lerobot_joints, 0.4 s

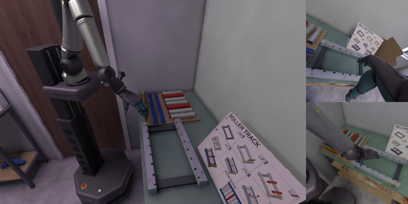R joints 9 26 -16 127 -69 -21 53, 462 -106 290, 0 0 -100, 100 0 0, 96, tips 15 -12 123, 21 106 124, 4 106 125, -13 107 122, -28 104 102. Torso joints 874. Base. Camera 710 -669 745, -22 81 -55, 97 24 -3
{"j1.pos": 9.0, "j2.pos": 25.7, "j3.pos": -15.6, "j4.pos": 127.0, "j5.pos": -68.6, "j6.pos": -20.6, "j7.pos": 52.5, "grip.pos": 100, "thumb_x.pos": 14.9, "thumb_y.pos": -12.0, "thumb_z.pos": 123.1, "index_x.pos": 21.1, "index_y.pos": 105.6, "index_z.pos": 124.3, "middle_x.pos": 3.9, "middle_y.pos": 106.3, "middle_z.pos": 125.3, "ring_x.pos": -12.6, "ring_y.pos": 106.7, "ring_z.pos": 121.6, "little_x.pos": -28.1, "little_y.pos": 104.3, "little_z.pos": 102.2, "t1.pos": 874.1, "forward.pos": 0.0, "left.pos": 0.0, "turn_left.pos": 0.0}

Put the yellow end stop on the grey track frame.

{"j1.pos": 9.1, "j2.pos": 25.8, "j3.pos": -15.4, "j4.pos": 126.8, "j5.pos": -69.1, "j6.pos": -20.4, "j7.pos": 53.0, "grip.pos": 100, "thumb_x.pos": 14.9, "thumb_y.pos": -12.0, "thumb_z.pos": 123.1, "index_x.pos": 21.1, "index_y.pos": 105.6, "index_z.pos": 124.3, "middle_x.pos": 3.9, "middle_y.pos": 106.3, "middle_z.pos": 125.3, "ring_x.pos": -12.6, "ring_y.pos": 106.7, "ring_z.pos": 121.6, "little_x.pos": -28.1, "little_y.pos": 104.3, "little_z.pos": 102.2, "t1.pos": 874.1, "forward.pos": 5.1, "left.pos": -2.1, "turn_left.pos": 1.2}
